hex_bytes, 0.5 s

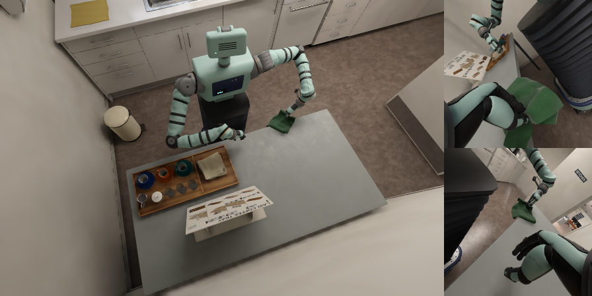R 83 1160 565, 0 100 1, 95 -1 32, 25, tips 13 20 104, 18 58 105, 3 58 105. L 431 1192 754, -1 100 0, 78 1 62, 0, tips 13 -29 105, 18 -41 105, 4 -40 105. Base. Camera 2066, -2 92 40, 100 2 0

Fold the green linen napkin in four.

800800800800800800B1A80080080080080080080080080087883E7FC7F881279CFFF800800800800800800800800800800800800
